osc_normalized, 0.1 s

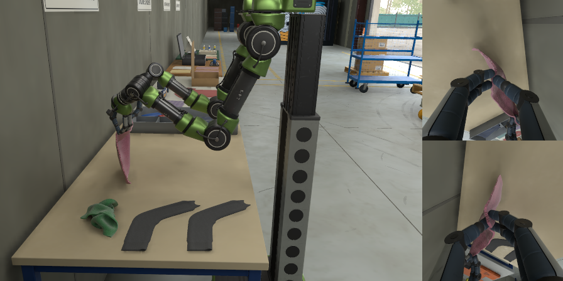R 629 -106 1090, 19 27 -94, -85 -44 -29, 0, tips 0 -8 144, 12 1 146, -12 1 145. L 630 103 1088, 18 -27 -95, 85 -45 29, 0, tips 0 9 146, 12 -5 147, -12 -7 146. Base. Camera 254 1590 1556, 0 -95 -32, -100 -1 2

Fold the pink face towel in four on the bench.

[-0.021, -0.001, -0.034, -0.014, 0.002, 0.015, 1.00, 0.000, 0.000, 0.000, 0.000, 0.000, 0.000, 0.000, 0.000, 0.000, -0.024, 0.007, -0.034, 0.000, -0.011, -0.014, 1.00, 0.000, 0.000, 0.000, 0.000, 0.000, 0.000, 0.000, 0.000, 0.000, 0.000, 0.000, 0.000]
